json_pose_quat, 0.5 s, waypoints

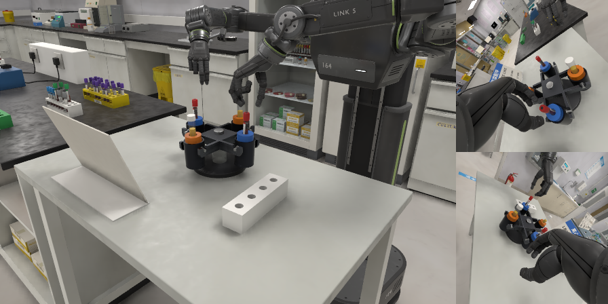R 433 -301 992, 0 1 -100, 62 78 1, 28, tips 13 19 105, 20 60 106, 5 59 106, -8 34 55, -18 32 50. L 529 -1 1003, 1 3 -100, -51 86 2, 27, tips 13 -18 105, 20 -58 106, 5 -58 105, -8 -34 53, -18 -33 48. Base. Camera 1102 586 1241, -59 -69 -41, -75 66 -1
{"right": {"position": [0.433, -0.301, 0.992], "rotation": [0.001, 0.330, 0.944, 0.003], "gripper": 0.028, "thumb": [0.013, 0.019, 0.105], "index": [0.020, 0.060, 0.106], "middle": [0.005, 0.059, 0.106], "ring": [-0.008, 0.034, 0.055], "little": [-0.018, 0.032, 0.050]}, "left": {"position": [0.529, -0.001, 1.003], "rotation": [0.010, -0.266, 0.964, 0.013], "gripper": 0.027, "thumb": [0.013, -0.018, 0.105], "index": [0.020, -0.058, 0.106], "middle": [0.005, -0.058, 0.105], "ring": [-0.008, -0.034, 0.053], "little": [-0.018, -0.033, 0.048]}, "base": [0.000, 0.000, 0.000]}

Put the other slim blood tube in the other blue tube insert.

{"right": {"rotation": [0.000, 0.328, 0.945, 0.003], "ring": [-0.009, 0.034, 0.054], "little": [-0.018, 0.033, 0.049]}, "left": {"position": [0.506, 0.120, 1.006], "rotation": [-0.002, -0.325, 0.946, 0.002], "gripper": 0.028, "index": [0.020, -0.060, 0.106], "middle": [0.005, -0.059, 0.105], "ring": [-0.008, -0.034, 0.055], "little": [-0.017, -0.033, 0.050]}, "base": [0.000, 0.001, -0.001]}
